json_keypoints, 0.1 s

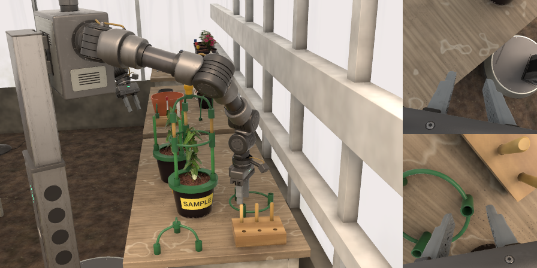R 449 -474 83, 0 0 -100, -82 -57 0, 46. L 369 341 221, 12 -48 -87, -97 -24 0, 40. Base. Camera -304 -1605 805, 44 83 -34, 88 -48 -4
{"right": {"points": [448.3, -474.0, 203.4, 475.7, -455.0, 83.5, 421.7, -493.0, 83.3]}, "left": {"points": [354.2, 399.0, 325.2, 340.0, 333.6, 221.3, 397.9, 348.1, 221.4]}, "base": [0.0, 0.0, 0.000]}

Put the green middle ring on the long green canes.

{"right": {"points": [449.6, -472.1, 195.3, 477.0, -453.2, 75.3, 423.0, -491.1, 75.2]}, "left": {"points": [354.4, 399.2, 325.1, 340.2, 333.8, 221.1, 398.1, 348.3, 221.2]}}
